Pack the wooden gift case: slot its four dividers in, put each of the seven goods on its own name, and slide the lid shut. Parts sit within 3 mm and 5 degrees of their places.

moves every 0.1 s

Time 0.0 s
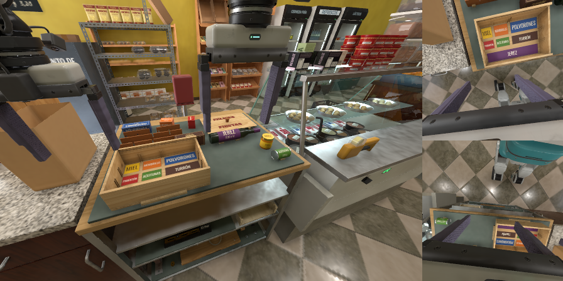C534 R515538321500600500404500473128e582484290 L427550312500600500596500527128e393496247 E485535

hold
B500500498
B500500493
B500500485
B500500477
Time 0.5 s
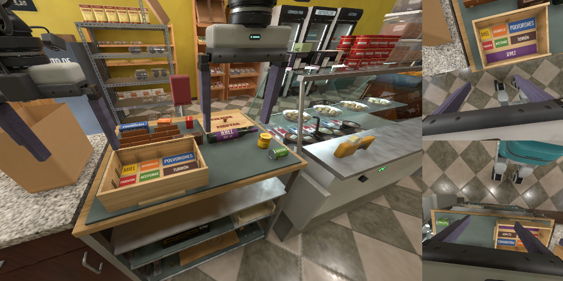C534 R515537321500600500404500473128e582484290 L427550312500600500596500527128e393496247 E485535

R501500500 B500500470
L501500501 B500500464
B500500457
B500500450
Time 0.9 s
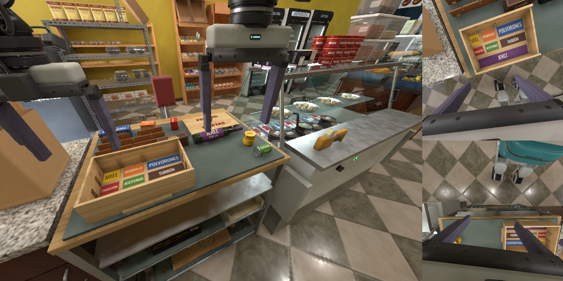C534 R515537321500600500404500473128e582484289 L428550312500600500596500527128e393496247 E485535

R501500500 B500500445
B500500440
B500500435
L501500500 B500500430
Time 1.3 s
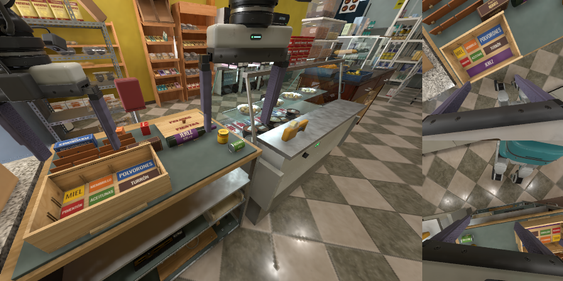C534 R515537321500600500404500473128e582484289 L428550312500600500596500527128e393496247 E485535

B500500426
B500500423
B500500421
B500500419
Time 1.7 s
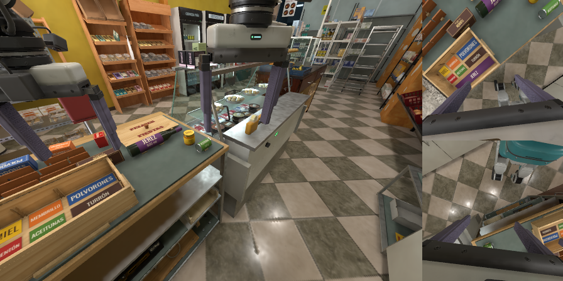C534 R515538321500600500404500473128e582484289 L428550312500600500596500527128e393496247 E485535

R501500500 B500500418
B500500417
B500500417
B500500418
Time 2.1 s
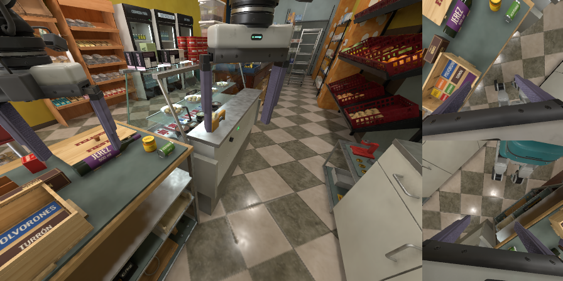C534 R516538321500600500404500473128e582484289 L428550312500600500596500527128e393496247 E485535

B500500420
B500500422
B500500425
B500500429
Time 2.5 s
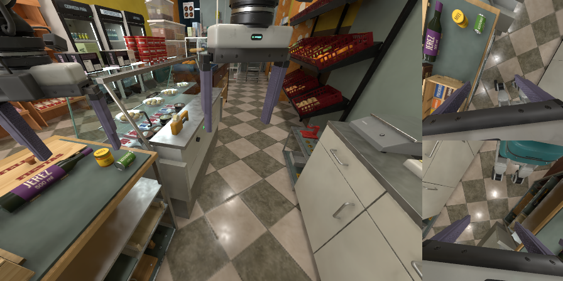C534 R516538321500600500404500473128e582484289 L428550312500600500596500527128e393496247 E485535

B500500433
R499500500 B500500437
B500500442
B500500448
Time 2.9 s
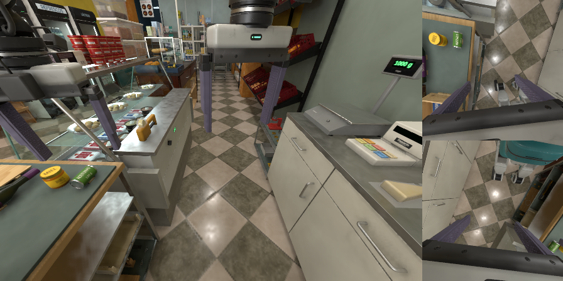C534 R515538321500600500404500473128e584484288 L428550312500600500596500527128e394496249 E485535

B500500454
B500500460
L499500500 B500500467
R499500500 B500500474
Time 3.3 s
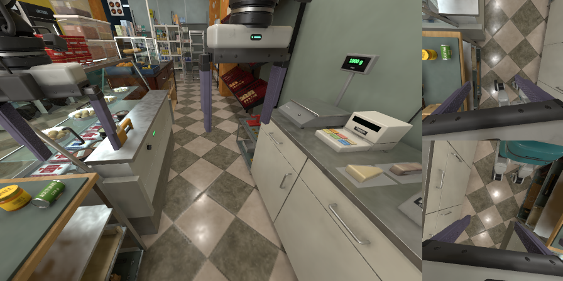C534 R515538321500600500404500473128e582484289 L428550312500600500596500527128e393496247 E485535

L499500499 B500500482
B500500489
R499500500
L499500500 B501500502
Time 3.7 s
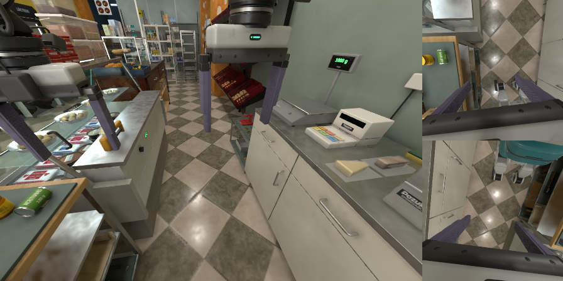C534 R515538321500600500404500473128e582484290 L428550312500600500596500527128e393496247 E485535

B501500508
B502500513
B503500518
B505500523
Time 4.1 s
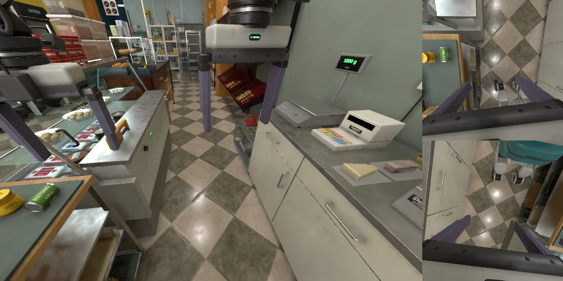C534 R515538321500600500404500473128e582484290 L427550312500600500596500527128e392496247 E485535

R499500500 B505500528
L499500500 B506500533
B507500538
B508501542
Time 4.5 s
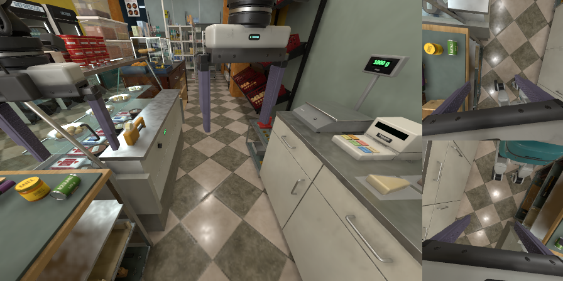C534 R515537321500600500404500473128e582484290 L427550312500600500596500527128e392496247 E485535

B508501546
B509500551
L500500499 B510500555
R500500500 B511501559
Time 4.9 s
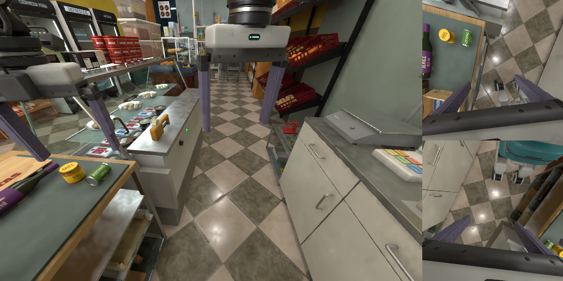C534 R515538321500600500404500473128e582484290 L427550312500600500596500527128e392496247 E485535

B512501562
B512501566
B512501569
B513501572
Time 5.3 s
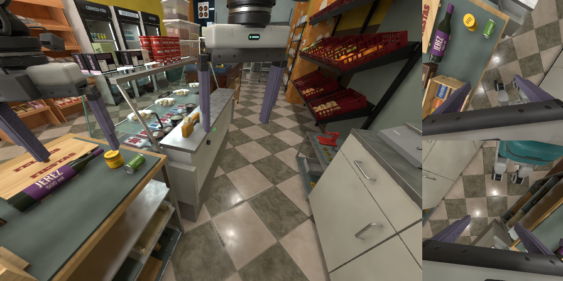C534 R515538321500600500404500473128e581484290 L427550312500600500596500527128e392496246 E485535

R499500500 L499500499 B514500574
L499500500 B514501577
B514501579
B515501581
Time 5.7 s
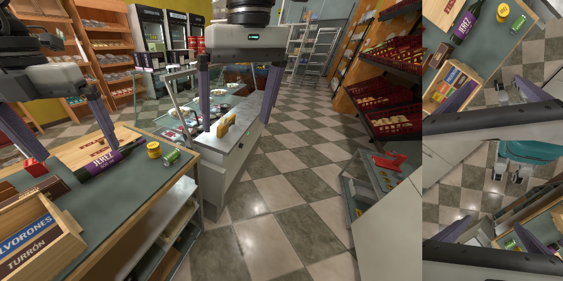C534 R515538321500600500404500473128e581484290 L427550312500600500596500527128e392496246 E485535

B515501582
B515501584
B515501585
B516501585
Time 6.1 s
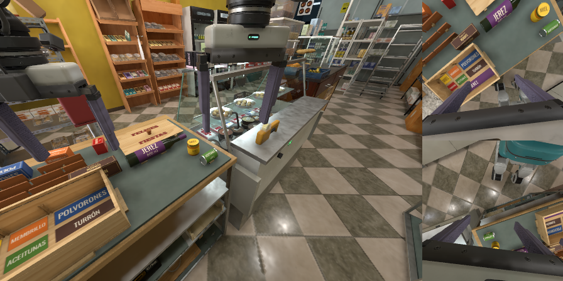C534 R515538321500600500404500473128e581484290 L427550312500600500596500527128e392496246 E485535

B516502585
B516502585
B515501585
B515501585
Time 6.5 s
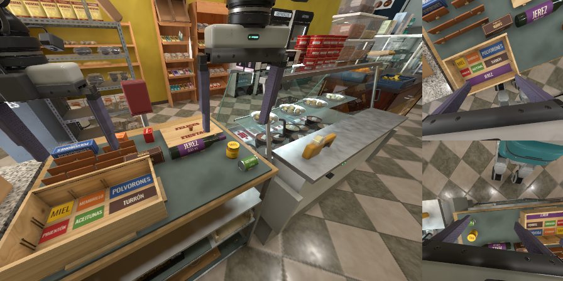C534 R515538321500600500404500473128e582483290 L427550312500600500596500527128e392496246 E485535

B515501584
B515501582
B515501581
B514501579
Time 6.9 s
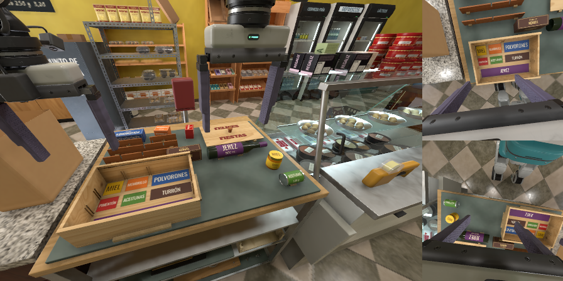C534 R515538321500600500404500473128e581484290 L427550312500600500596500527128e392496246 E485535

B514501577
B514501574
B513501572
B512501569
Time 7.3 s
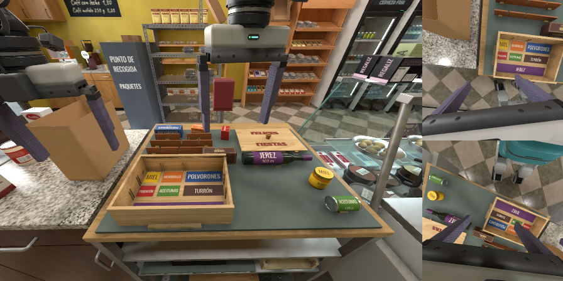C534 R515538321500600500404500473128e581483290 L427550312500600500596500527128e392496246 E485535

B512501566
B512501562
B511500558
B510500554
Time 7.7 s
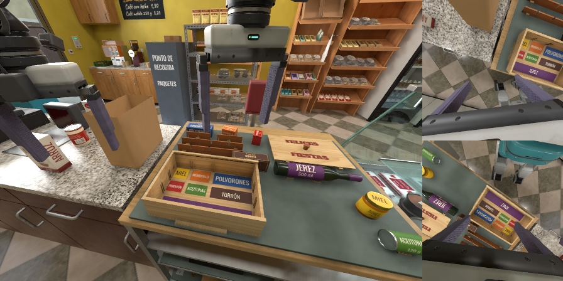C534 R515538321500600500404500473128e582483290 L427550312500600500596500527128e392496246 E485535

B509500551
B508501547
B507501542
R501500500 L501500500 B507500537
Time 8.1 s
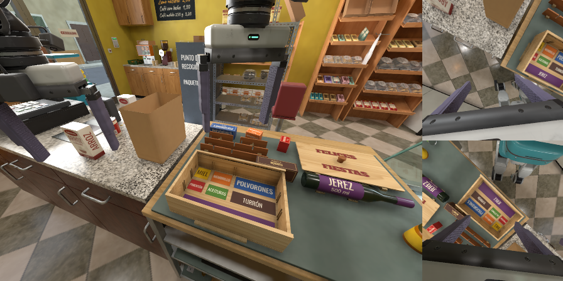C534 R515538321500600500404500473128e580484291 L427550312500600500596500527128e392496245 E485535

B506500533
B505500528
B504500523
L500500500 B503500518
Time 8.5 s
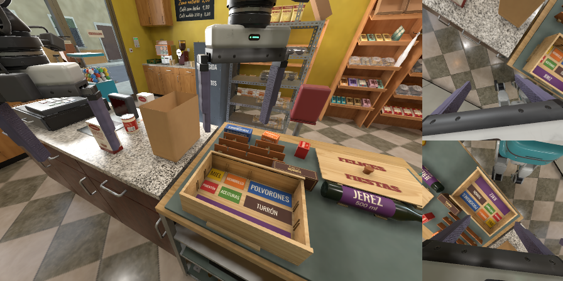C534 R515538321500600500404500473128e582484290 L427550312500600500596500527128e392496246 E485535

R501500500 L501500501 B503500513
B502500507
B501500504
B500500512
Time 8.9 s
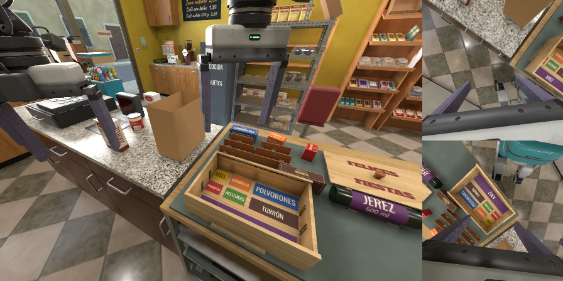C534 R515538321500600500404500473128e582484290 L427550312500600500596500527128e393496246 E485535

B499500528
L498500499 B500500545
R498500499 B500500557
R498500500 B500500561
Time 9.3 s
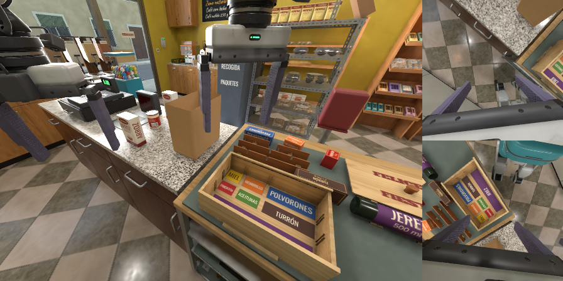C534 R515538321500600500404500473128e582484290 L427550312500600500596500527128e392496246 E485535

B500500558
B500500549
B500500534
R501500500 B500500515
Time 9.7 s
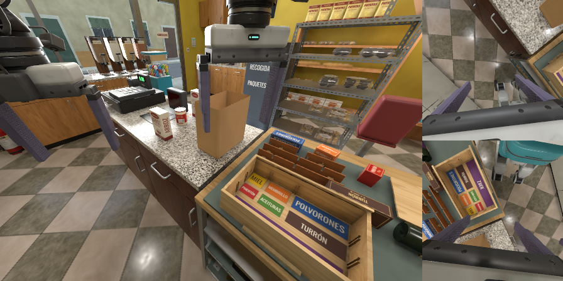C534 R515538321500600500404500473128e582484290 L427550312500600500596500527128e392496246 E485535

R502500500 L502500501
hold
hold
hold
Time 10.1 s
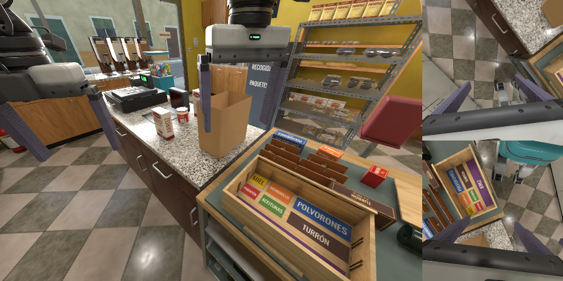C534 R515538321500600500404500473128e582484290 L428550312500600500596500527128e392496247 E485535

E499500
E484502
E457505
E428509
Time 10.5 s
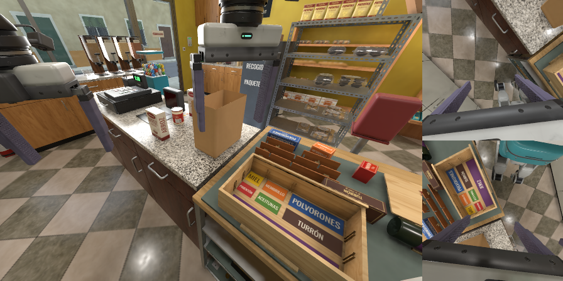C534 R512537322500600500405500470128e580484292 L425550309500600500595500530128e392496243 E483535

E414511
E421510
E448507
hold
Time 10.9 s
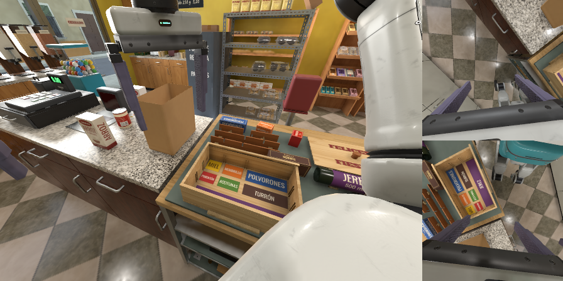C537 R478536320500600500421500438128e552483317 L401549278500600500579500562128e394495204 E462538

hold
hold
hold
hold
hold
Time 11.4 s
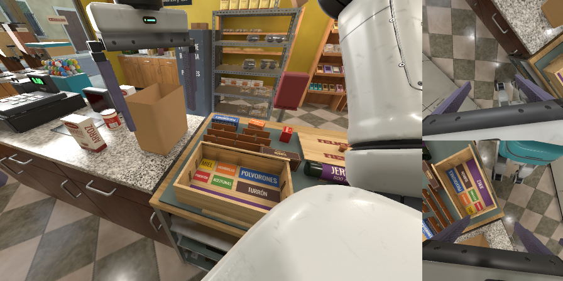C537 R475536319500600500423500436128e549482318 L399549275500600500576500565128e395495201 E460538

R509506509499511500460 L499506488500496500500
R520512519499523499460 L497513475500492500500
R529517527498532499460e526507505 L496518464500489500500
R533520531498539499460e530509505 L494522457500486500500
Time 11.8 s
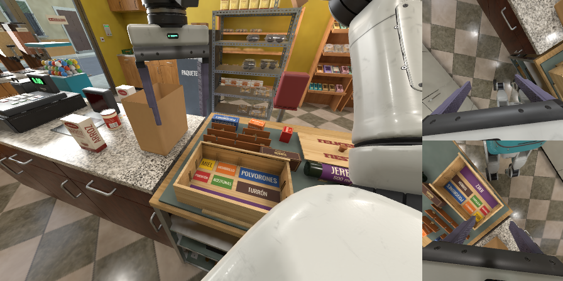C537 R484542328500600497405500469089e556485320 L398555263500600500567500574128e392497191 E460538

R535522534497542499460e532519510 L494523454500485500500
R535523535497542499460e532525513 L494524453499485499500
R535523535497542500460e532529513 L494524454499485500500
R534522534498542500460e532531511 L494524454499485500500
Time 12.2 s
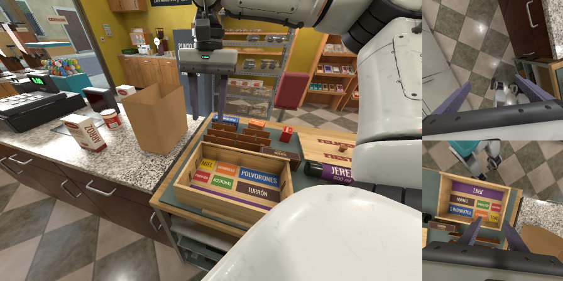C537 R500552343497600493405500532052e571495325 L395566242500600501548500588128e389506170 E460538

R535522535498542501460e531531507 L494523453499485500500
R534522535498542501474e530531504 L494523453499485500500
R534522536498542501500e528530501 L495524453499485500500
R534522536499542502500e527528498 L494524453499485500500
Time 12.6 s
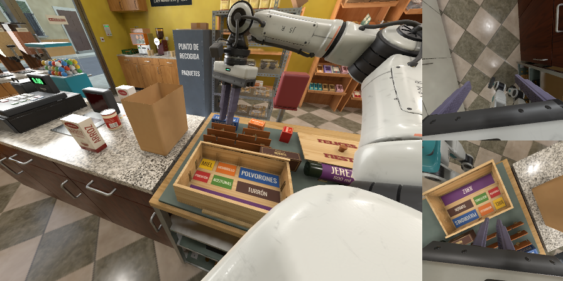C537 R515562359490599493443500582022e584509327 L393576222500600501527500596128e391522150 E460538

R534522536499542502500e524530498 L494524453499485500500
R534522536499541502500e521526496 L494523454500485500500
R534523537500541502500e519525495 L493524454499485500500e528549467
R532521535501540502500 L493524453499485500500e535538468
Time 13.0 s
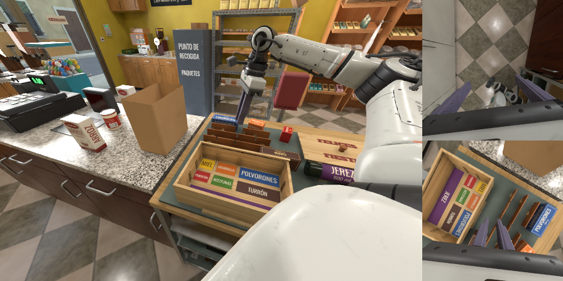C537 R530572375484599500503501600022e593521326 L390587202500600501504499600128e401545134 E460538

R527517529501533502500 L493523452498485500500e540527467
R519512520501523501500 L494522454499486500500e542516471
R510506511501512500500 L494518463499489500500e535506477
L496512474499492500500e525499484
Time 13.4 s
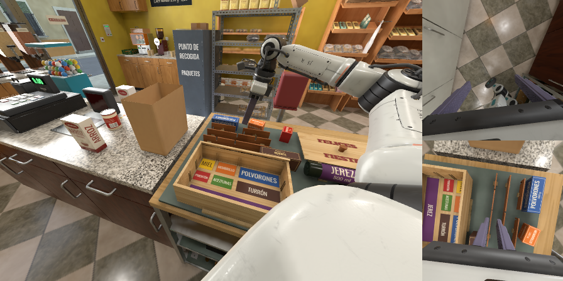C537 R537576382483598505532500595022e597525324 L388595185500600501486499599128e418554121 E460538

L497506487499495500500
hold
hold
hold
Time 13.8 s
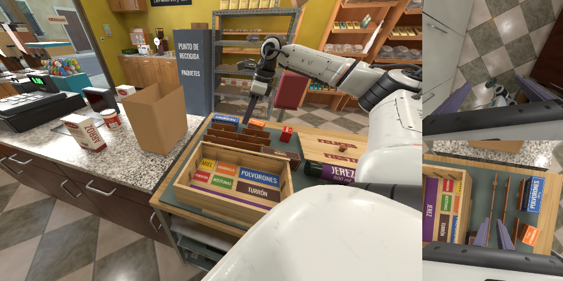C537 R537576383484598506532500595022e597525324 L388596182500600500482500598128e421553119 E460538

hold
R496511498
R492523497500499500500
R494533498
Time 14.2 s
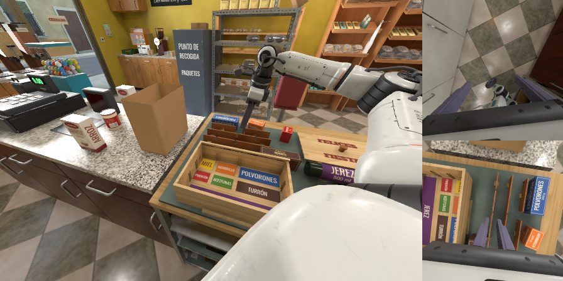C537 R535583382484599505531500595022e597526324 L388596182500600500482500598128e421553119 E460538

R498538499
R500541500
R500541500
R500537500e502513501
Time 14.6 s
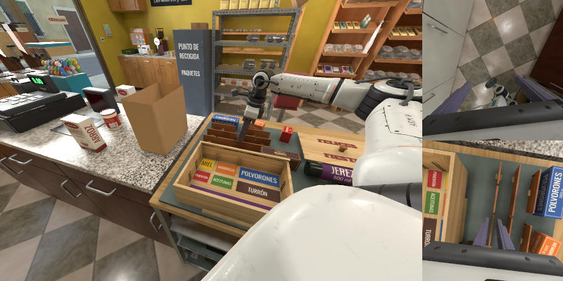C537 R534600382484599505531500595022e598530324 L388596182500600500482500598128e421553119 E460538

R500531500e500510501
R501524500
R500516500
R500509500
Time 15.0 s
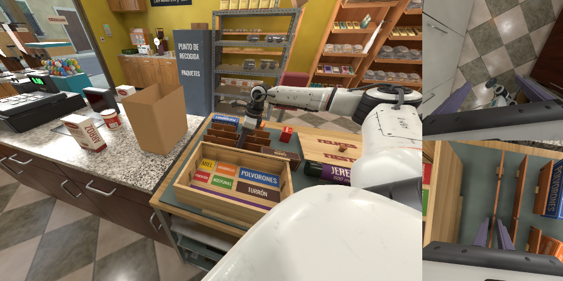C537 R534610382484599505531500595022e598533325 L388596182500600500482500598128e421553119 E460538

R500503500
hold
R500499500500500500478
hold
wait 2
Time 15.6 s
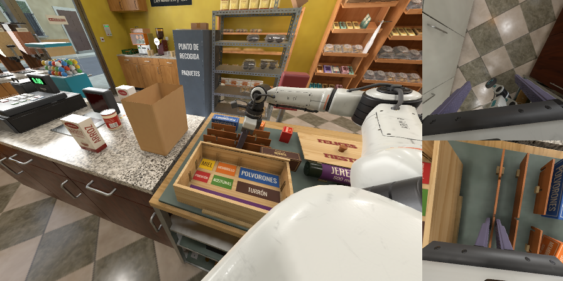C537 R534610382484598505531500595006e598533325 L388596182500600500482500598128e421553119 E460538

hold
hold
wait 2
R500487500
R499472500
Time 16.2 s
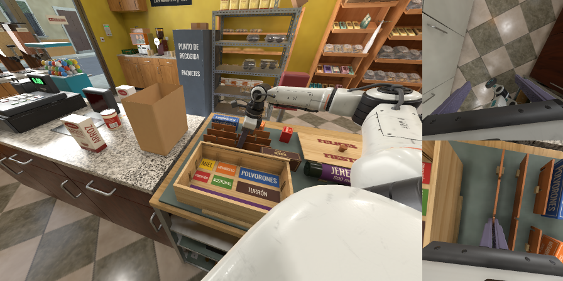C537 R534608382483598505531500595004e598533325 L388596182500600500482500598128e421553119 E460538

R499459496
R499453491
R498455480499502500500
R497463468499503500500
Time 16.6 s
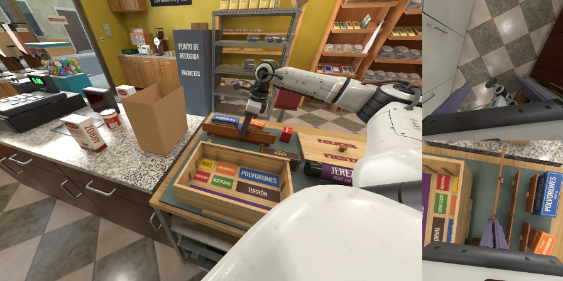C537 R534589377483598506532500595004e600532323 L388596182500600500482500598128e421553119 E460538

R496476458500504500500
R495488451499504500500
R494497448499504500500
R493500447499504500500
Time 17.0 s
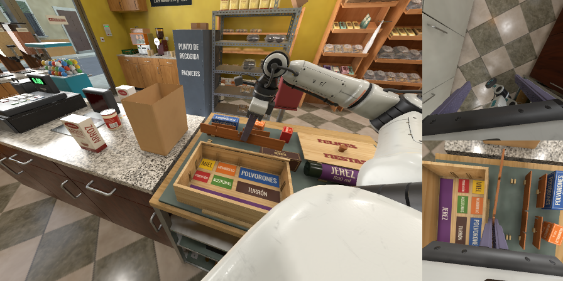C537 R532582357484598508538499593004e606536317 L388596182500600500482500598128e421553119 E460538

R494501447498505500500
R494502449498505500500
R495502459499503500500
R497501471499502500500
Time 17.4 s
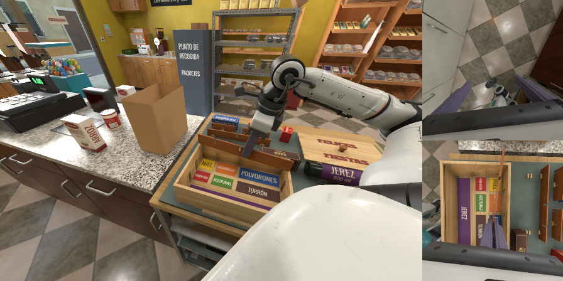C537 R530582337485598509544499590004e609539314 L388596182500600500482500598128e421553119 E460538

R498501484
hold
hold
hold
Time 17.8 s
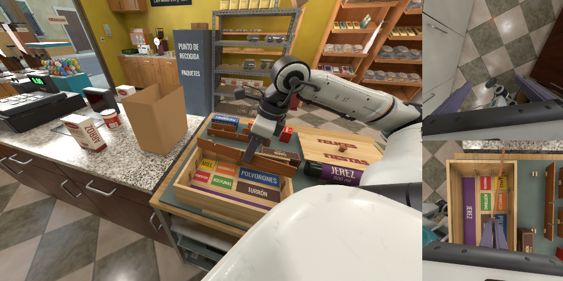C537 R529583333485599508545500589004e610540313 L388596182500600500482500598128e421553119 E460538

hold
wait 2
R499508500
R499516500
R500520500500501500500
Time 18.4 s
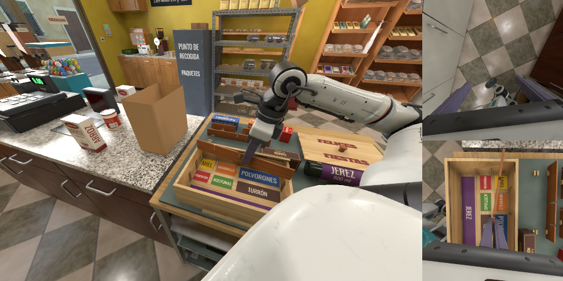C537 R529586333485599508545500589004e610540313 L388596182500600500482500598128e421553119 E460538

R500519500500500500500
R500513500500495500500
R501508501500491500500
R501505502500490501500
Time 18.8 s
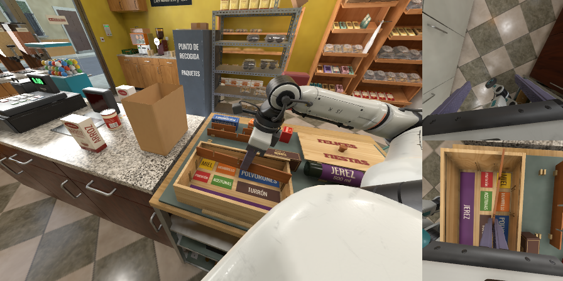C537 R529592333484599506539500592004e611541311 L388596182500600500482500598128e421553119 E460538

R501504502500491500500
R500507501500495500500
R500511500
R500514500
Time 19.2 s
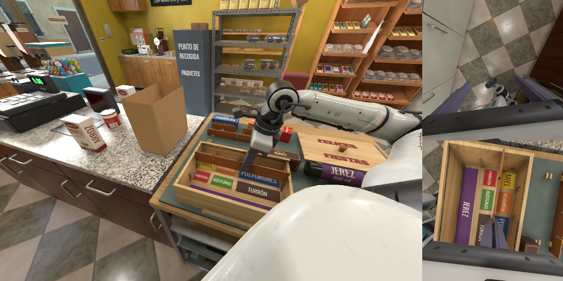C537 R529595333483598505531500595004e612542310 L388596182500600500482500598128e421553119 E460538

R500516500
R499520500
R500523500
R500520500500500500500
